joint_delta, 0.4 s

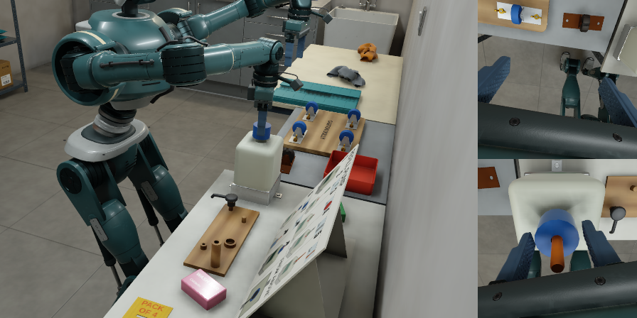R joints 105 11 -98 91 -76 85 -119, 430 22 207, 1 0 -100, 30 -95 1, 59. L joints 124 60 -99 101 -69 106 -137, 418 307 333, 0 0 -100, 0 -100 0, 110. Torso joints 382. Base. Camera 811 -1091 707, -33 83 -46, 91 40 7

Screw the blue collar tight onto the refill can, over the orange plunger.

R495502505503495500439484
